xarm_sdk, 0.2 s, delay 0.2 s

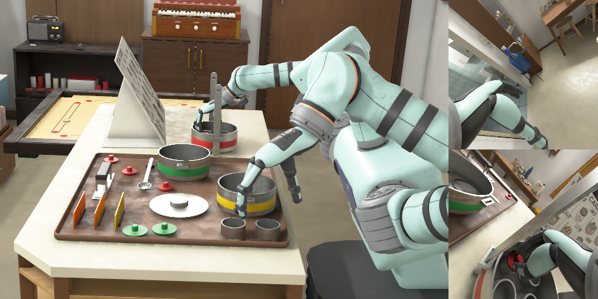R 473 -561 55, 6 0 -100, 99 -9 6, 14, tips 12 27 103, 21 53 105, 5 55 106. L 386 429 268, 0 0 -100, -87 -50 0, 81, tips 13 10 103, 18 -89 104, 3 -90 105. Base. Camera 485 1281 640, -3 -94 -33, -100 2 5
right.set_servo_cartesian([472.6, -560.6, 55.3, 176.6, -0.2, 84.6])
right.set_gripper_position(147)
right.move_thumb(12.2, 27.3, 103.4)
right.move_index(20.9, 53.0, 105.2)
right.move_middle(4.9, 54.8, 105.5)
left.set_servo_cartesian([386.3, 429.2, 267.7, -179.8, 0.1, -59.9])
left.set_gripper_position(850)
left.move_thumb(12.7, 10.4, 103.3)
left.move_index(17.8, -89.1, 104.2)
left.move_middle(3.4, -89.6, 105.2)
base.move(0.0, 0.0, 0.0)

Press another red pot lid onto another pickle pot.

right.set_servo_cartesian([472.9, -560.4, 69.9, 176.6, -0.2, 84.7])
right.set_gripper_position(167)
right.move_thumb(12.0, 25.4, 104.5)
right.move_index(20.9, 53.9, 105.1)
left.set_servo_cartesian([386.5, 428.9, 267.6, -179.8, 0.1, -59.9])
base.move(0.0, 0.2, 0.0)
